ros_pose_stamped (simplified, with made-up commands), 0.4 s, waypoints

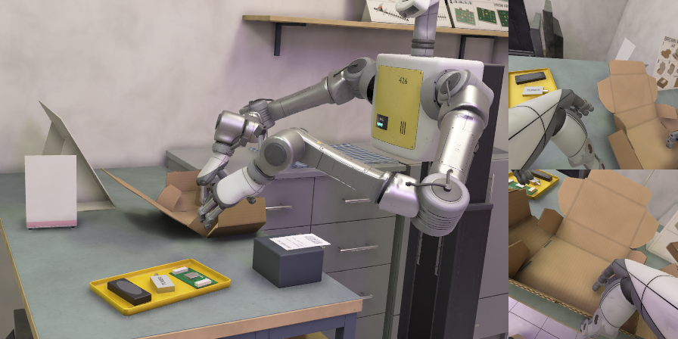R 580 -136 30, -34 14 -93, 94 5 -34, 37, tips 13 15 134, 16 88 135, 7 47 80, -11 44 71. L 669 159 118, -22 -69 -69, -95 -1 31, 104, tips 9 10 133, 25 -112 135, 7 -112 135, -11 -113 131. Base. Camera 1139 1469 522, -37 -90 -22, -93 36 6
right_pose: {position: {x: 0.5802, y: -0.1358, z: 0.0303}, orientation: {x: -0.685, y: -0.703, z: 0.071, w: 0.175}}
right_gripper: {position: 0.0366}
right_thumb: {thumb_x: 0.0127, thumb_y: 0.0146, thumb_z: 0.1341}
right_index: {index_x: 0.0164, index_y: 0.0881, index_z: 0.1350}
right_middle: {middle_x: 0.0068, middle_y: 0.0468, middle_z: 0.0804}
right_ring: {ring_x: -0.0108, ring_y: 0.0437, ring_z: 0.0713}
left_pose: {position: {x: 0.6687, y: 0.1586, z: 0.1184}, orientation: {x: 0.693, y: -0.602, z: 0.158, w: 0.364}}
left_gripper: {position: 0.1037}
left_thumb: {thumb_x: 0.0088, thumb_y: 0.0099, thumb_z: 0.1331}
left_index: {index_x: 0.0247, index_y: -0.1123, index_z: 0.1349}
left_middle: {middle_x: 0.0067, middle_y: -0.1123, middle_z: 0.1353}
left_ring: {ring_x: -0.0113, ring_y: -0.1133, ring_z: 0.1313}
base: {forward: 0.0000, left: 0.0000, turn_left: 0.000}

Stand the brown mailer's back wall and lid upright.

right_pose: {position: {x: 0.5807, y: -0.1360, z: 0.0237}, orientation: {x: -0.685, y: -0.702, z: 0.078, w: 0.182}}
right_gripper: {position: 0.0414}
right_thumb: {thumb_x: 0.0139, thumb_y: 0.0188, thumb_z: 0.1343}
right_index: {index_x: 0.0153, index_y: 0.1067, index_z: 0.1341}
right_middle: {middle_x: 0.0068, middle_y: 0.0468, middle_z: 0.0805}
right_ring: {ring_x: -0.0108, ring_y: 0.0438, ring_z: 0.0719}
left_pose: {position: {x: 0.6853, y: 0.1359, z: 0.0567}, orientation: {x: 0.676, y: -0.587, z: 0.236, w: 0.378}}
left_thumb: {thumb_x: 0.0086, thumb_y: 0.0106, thumb_z: 0.1328}
left_index: {index_x: 0.0247, index_y: -0.1125, index_z: 0.1350}
left_middle: {middle_x: 0.0068, middle_y: -0.1125, middle_z: 0.1353}
left_ring: {ring_x: -0.0113, ring_y: -0.1128, ring_z: 0.1312}
base: {forward: 0.0002, left: 0.0000, turn_left: 0.000}
